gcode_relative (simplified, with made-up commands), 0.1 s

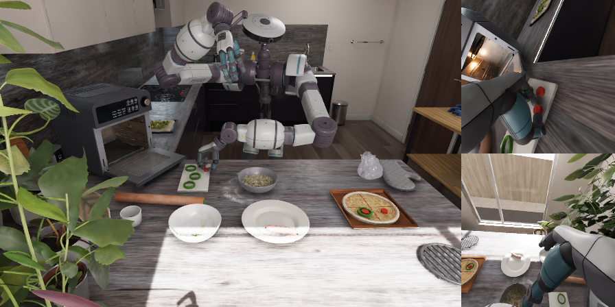R 696 18 532, -6 39 -92, 100 1 -6, 119, tips 21 -14 152, 30 130 154, 6 130 155. L 609 -175 16, 32 -8 -94, 25 97 1, 8, tips 24 -37 133, 27 -75 135, 9 -54 82. Base. Camera 1805 331 737, -86 -27 -43, -30 96 0

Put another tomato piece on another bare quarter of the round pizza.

T2 G91 G1 X0.0 Y1.4 Z6.5 A0.0 B0.0 C0.0 S3.8
